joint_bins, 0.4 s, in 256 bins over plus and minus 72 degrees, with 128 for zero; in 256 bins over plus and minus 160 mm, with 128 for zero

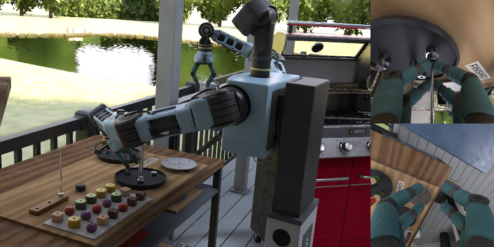R joints 122 68 -97 94 -76 112 -1, 441 -373 338, 0 0 -100, -88 -48 0, 27, tips 19 -22 131, 19 22 131, -19 22 131, -19 -22 131. L joints 68 20 -73 60 -80 88 -3, 501 47 70, -34 -42 -84, 78 -63 1, 0, tips 18 8 129, 19 -9 129, -19 -6 131, -19 5 131. Torso joints 745. Base. Camera -467 1403 639, 47 -85 -24, -87 -50 6

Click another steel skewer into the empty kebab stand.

129 129 128 130 128 128 129 62 128 128 128 128 128 128 128 128 128 128 128 128 129 130 129 133 129 129 132 66 128 148 134 128 104 136 128 101 137 128 156 137 128 128 128 128
